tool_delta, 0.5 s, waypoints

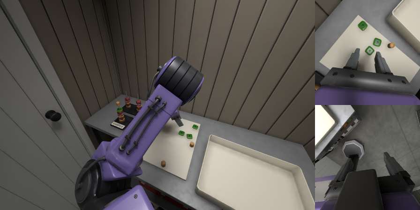R 497 263 -230, 0 100 0, 58 0 -82, 94. L 134 509 530, 47 88 3, 6 0 -100, 46. Base. Head 55 36. Camera 620, 0 59 81, 100 0 0

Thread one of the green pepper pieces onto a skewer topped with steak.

R501500500 L540540565494499510500 B500500500 E500500
